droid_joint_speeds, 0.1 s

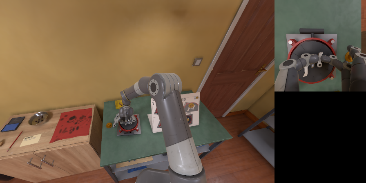R joints -18 47 20 94 -22 59 -78, 491 332 61, -23 5 -97, -16 98 9, 4, tips 0 -16 157, 30 94 176, 0 11 160, -30 94 176. Torso joints 794. Base. Camera 23 169 851, 74 10 -66, 14 -99 0

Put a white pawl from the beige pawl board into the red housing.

[-0.01, 0.02, 0.00, -0.01, 0.00, -0.01, 0.01, 1.00, 0.000, -0.020, 0.015, 0.000, 0.000, 0.000, 0.000, 0.027, 0.017, 0.000, 0.000, 0.000, 0.000, 0.000, 0.000, 0.00]
